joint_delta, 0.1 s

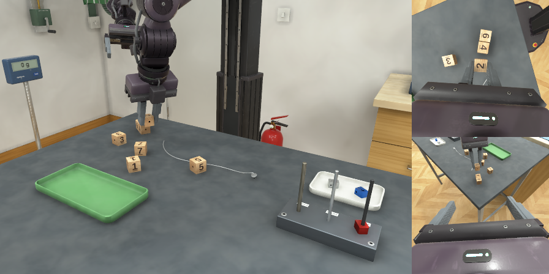R joints 7 69 -58 125 -4 -9 -144, 385 -83 166, 49 69 -52, 84 -53 10, 110. L joints 70 29 -100 55 -60 17 -172, 540 170 53, -11 -34 -93, -94 33 -1, 25. Torso joints 931. Camera 1057 781 334, -71 -59 -39, -64 77 0

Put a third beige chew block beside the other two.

R500501500502499499501500 L526484441503517535501475
